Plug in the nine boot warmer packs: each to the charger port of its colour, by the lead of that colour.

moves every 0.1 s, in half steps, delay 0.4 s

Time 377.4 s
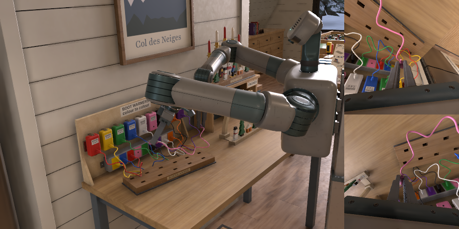C519 R520656645494597524403500474011e570578702 L467654600451587510480500402012e486573518

R412492554500454500500 L485524575502548500500
R412498552500456500500 L483546552502538500500e491534495
R417502547500460502500 L481568538502528500500e490538497
R443504532502472502500 L475594531e489554505
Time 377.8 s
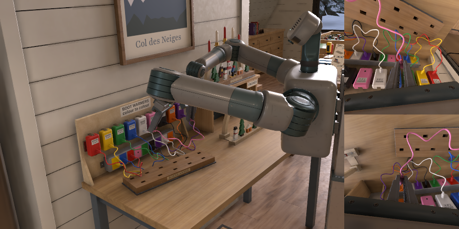C519 R507652655487597522415500448011e573579705 L464650621456587523453500412012e486575526

L469614532500508500500
R491502507 L461624533
L457618530
L460604525
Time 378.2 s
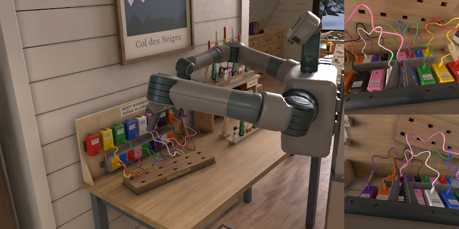C519 R492651663482597518430500428011e572582705 L461658630462587533435500424012e484582529

L465588517
R500504502498500500500 L474568511
L483550508
L489528505
